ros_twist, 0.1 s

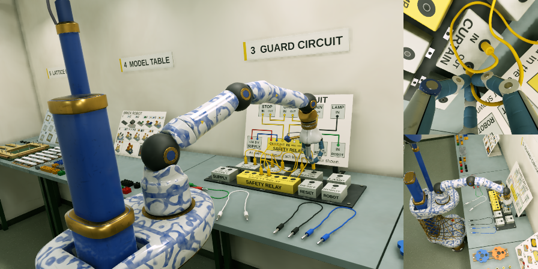R 713 -177 844, 17 1 -98, 98 10 17, 2, tips 0 -8 145, 9 4 145, -9 4 146. Base. Camera -553 -697 1322, 73 64 -24, 63 -77 -12

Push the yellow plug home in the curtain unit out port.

twist: {linear: {x: 0.005, y: -0.006, z: -0.057}, angular: {x: 0.00, y: 0.00, z: 0.00}}
gripper: {position: 0.007}
thumb: {thumb_x: 0.000, thumb_y: 0.000, thumb_z: 0.000}
index: {index_x: 0.003, index_y: 0.012, index_z: 0.009}
middle: {middle_x: 0.000, middle_y: 0.000, middle_z: 0.000}
cmd_vel: {linear: {x: 0.000, y: 0.000}, angular: {z: 0.00}}
